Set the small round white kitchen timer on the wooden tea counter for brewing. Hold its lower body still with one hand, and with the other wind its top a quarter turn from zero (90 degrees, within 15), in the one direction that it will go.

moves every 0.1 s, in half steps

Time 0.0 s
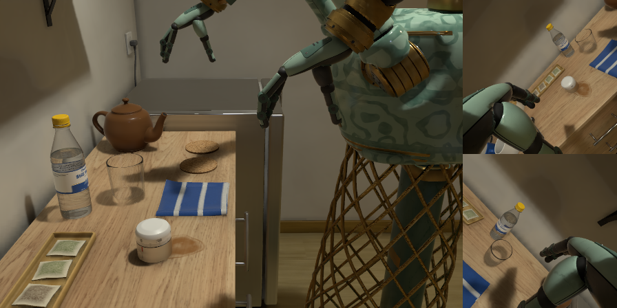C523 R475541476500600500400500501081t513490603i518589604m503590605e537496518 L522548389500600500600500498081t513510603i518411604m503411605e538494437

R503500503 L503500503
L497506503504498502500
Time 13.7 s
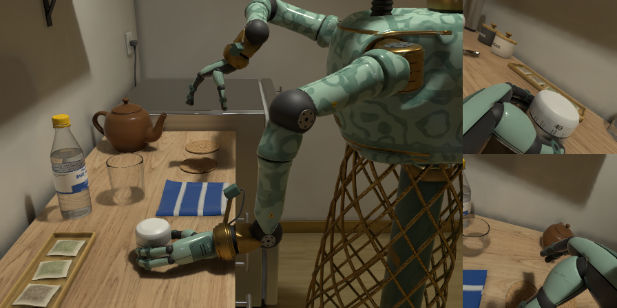C523 R483571491483595474415499553081t513489603i518590604m503590605e522521544 L463612408421527556558500582055t513494605i517427605m504426605e523551406

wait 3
R503500503
hold
R503500503
hold
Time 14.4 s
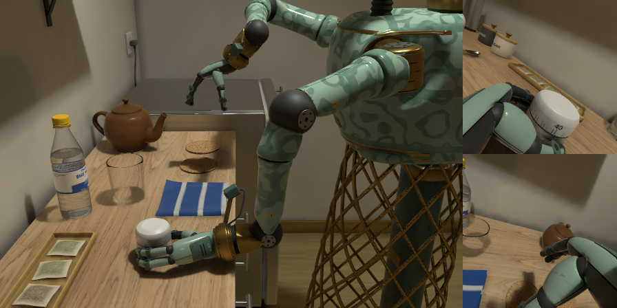C523 R483571491483595474415500553081t513489603i518590604m503590605e522521544 L463612408422527556558500582055t513494605i518427605m504426605e523551406

hold
Lt500474496i500517498m500509499
L503500500t500491500i500506500m500503500
Lt500501500i500499500m500499500
Lt500502500i499498500m500498500
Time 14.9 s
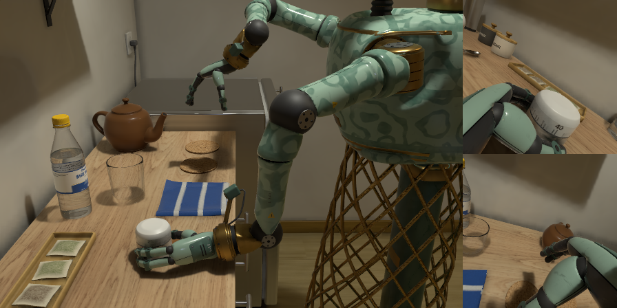C523 R483571491483595474415499553081t513489603i518590604m503590605e523521544 L463612408422528556558500582059t514497605i518426605m504425605e523551406

L506498501t500503500i499497500m500497500
L507496499t500503500i500496500m500496500
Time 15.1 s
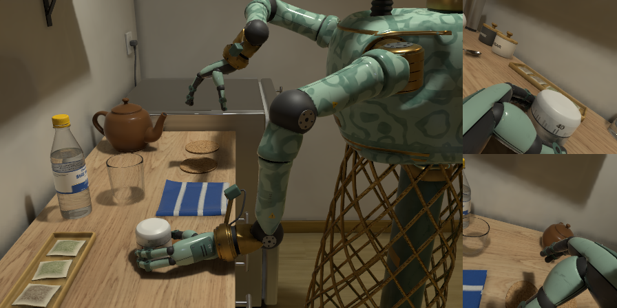C523 R483571491483595474415500553081t513489603i518590604m503590605e522521544 L463612407422528556558500582062t514498605i517424605m504424605e523551406

L519490489t500511499i500488499m500488500
L536482478t499513498i500488499m500487500
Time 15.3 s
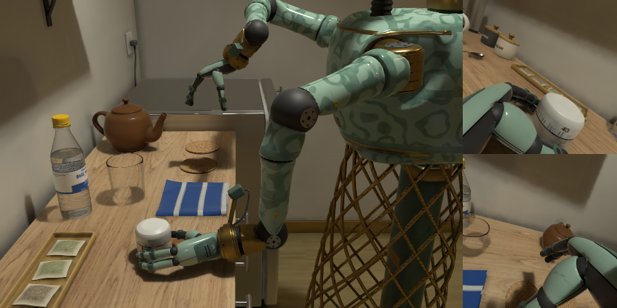C523 R483571491483595474415500553081t513489603i518590604m503590605e523521544 L466611405422528555558500582074t514504604i518417605m504417606e523550405

L553468466i500491499
L563456460t499505499
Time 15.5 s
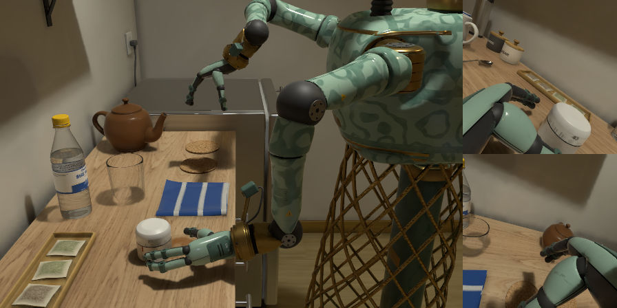C523 R483571491483595474415500553081t513489603i518590604m503590605e523521544 L472607401422528555558500582081t513510603i518411604m504411605e525546401

L560454463i500499500
R503500503e499502498 L550456469e516462479
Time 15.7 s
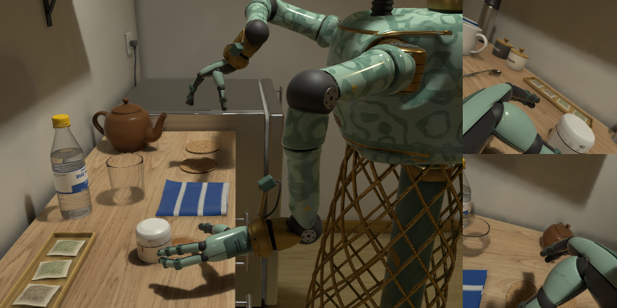C523 R483571491483595474415499553081t513489603i518590604m503590605e523521545 L479602397421528555558500582081t512511603i518411604m504410605e528541397

Re497510500 L535464479
L523476486
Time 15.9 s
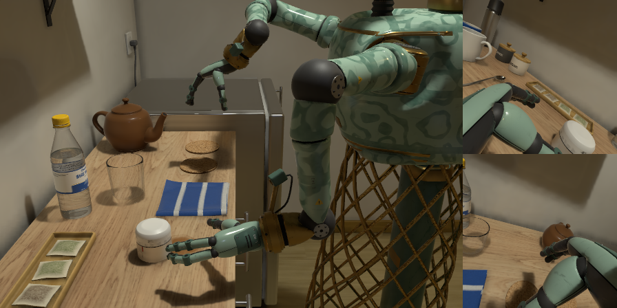C523 R483571491483595474415500553081t513489603i518590604m503590605e522521545 L482599394422528555558500582081t512511603i517412604m504410605e529537395

L512486493
L504494499
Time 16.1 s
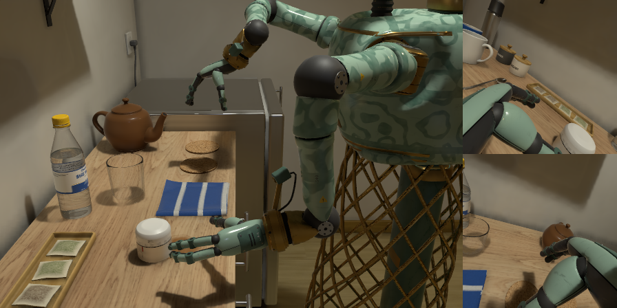C523 R483571492483595474415500553081t513489603i518590604m503590605e522522545 L483598394422528556558500582081t512511603i517412604m504410605e530536394

hold
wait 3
L503498503
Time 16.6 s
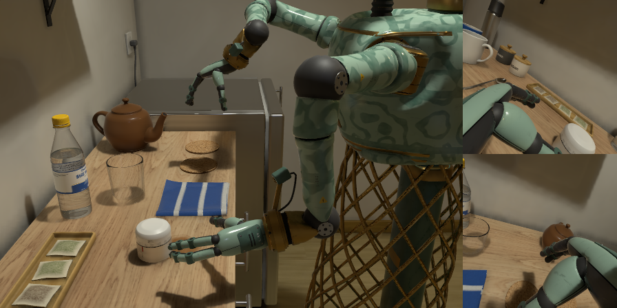C523 R483571491483595474415499553081t513489603i518590604m503590605e522522545 L483598394422527556558500582081t512511603i517412604m504410605e530536394

L502498506
hold
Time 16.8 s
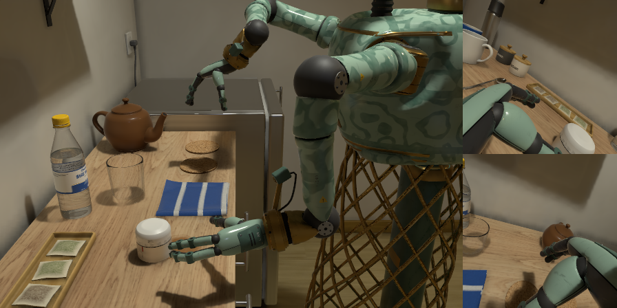C523 R483571491483595474415499553081t513489603i518590604m503590605e522522545 L483598394422527556558500582081t512511603i517412604m504410605e530536394

hold
hold
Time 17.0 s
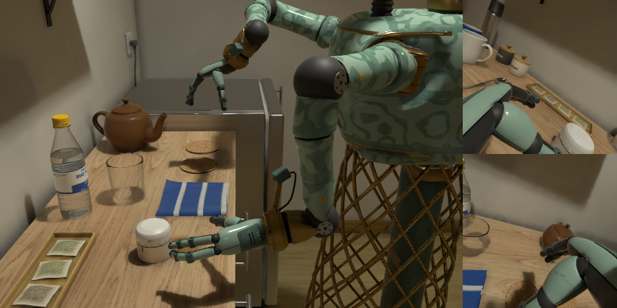C523 R483571491483595474415500553081t513489603i518590604m503590605e522522545 L483598394422527556558500582081t512511603i517412604m504410605e530536394

hold
hold
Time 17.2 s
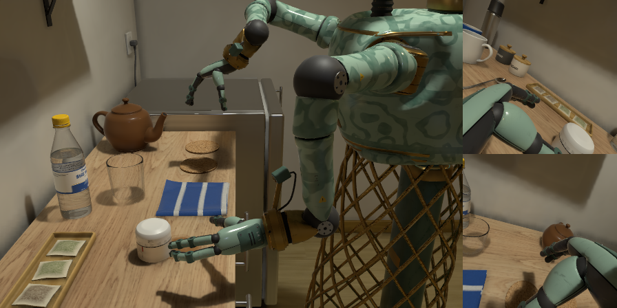C523 R483571491483595474415499553081t513489603i518590604m503590605e522522545 L483598394422527556558500582081t512511603i517412604m504410605e530536394

hold
hold
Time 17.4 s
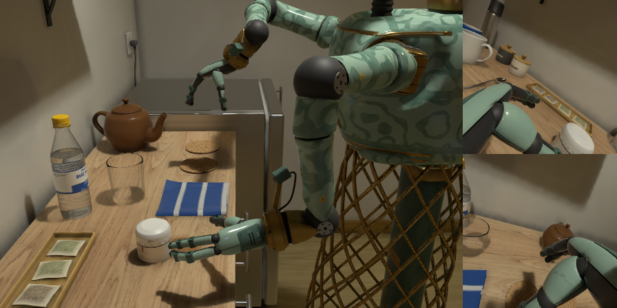C523 R483571491483595474415499553081t513489603i518590604m503590605e522522545 L483598394422527556558500582081t512511603i517412604m504410605e530536394

hold
